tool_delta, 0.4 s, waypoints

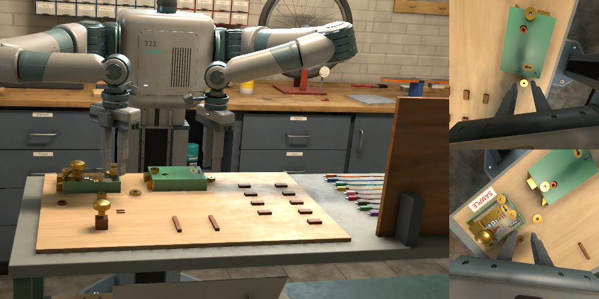R -250 514 1494, 0 100 0, 87 0 -50, 37. L 2 538 1654, 0 100 0, -57 0 82, 36. Base. Camera 1481, 2 28 96, 100 -7 0

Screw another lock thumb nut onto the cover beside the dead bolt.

R466492515500500437500 L500500499 B500500500
